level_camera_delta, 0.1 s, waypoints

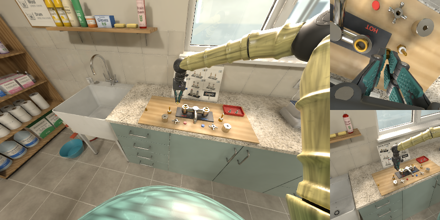R 92 462 642, 0 100 0, -100 0 7, 8. Base. Camera 612, 0 66 75, 100 0 0

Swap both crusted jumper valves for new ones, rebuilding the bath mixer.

R600500490499493499492 B500500500
